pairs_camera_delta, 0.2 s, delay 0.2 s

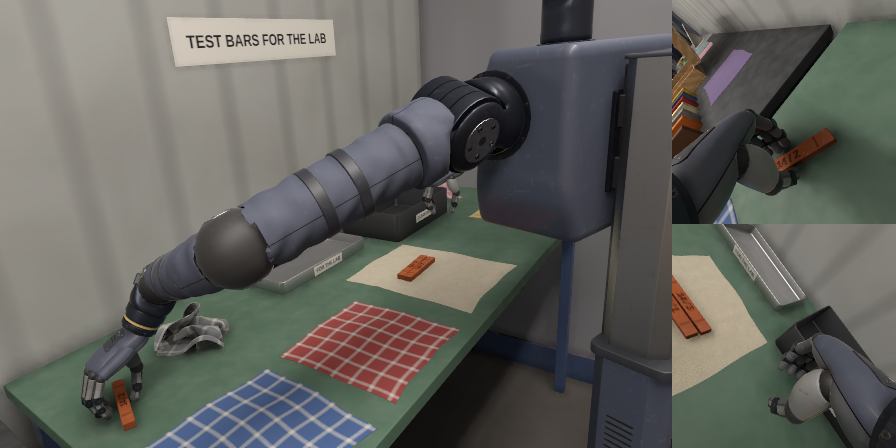R 312 -44 1419, 9 95 31, -97 2 23, 36, tips 15 21 124, 21 72 126, 4 72 126, -12 73 122, -28 75 109. L -373 303 837, 9 95 31, 85 -23 47, 30, tips 15 -25 125, 21 -71 125, 4 -69 126, -12 -71 122, -27 -73 109. Base. Camera 530, -9 -95 -31

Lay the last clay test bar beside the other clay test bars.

R: position x=+0 y=+0 z=+0 rotation rx=+0.0 ry=+0.1 rz=+0.0 grip=+1 thumb thumb_x=+0 thumb_y=+0 thumb_z=+0 index index_x=+0 index_y=+0 index_z=+0 middle middle_x=+0 middle_y=+0 middle_z=+0 ring ring_x=+0 ring_y=+0 ring_z=+0 little little_x=+0 little_y=+0 little_z=+0 | L: position x=+0 y=+0 z=+0 grip=-16 thumb thumb_x=-1 thumb_y=-9 thumb_z=+0 index index_x=+0 index_y=+8 index_z=+0 middle middle_x=+0 middle_y=+10 middle_z=+0 ring ring_x=+0 ring_y=+8 ring_z=+0 little little_x=+0 little_y=+8 little_z=+0 | base forward=+0 left=+0 turn_left=+0.0
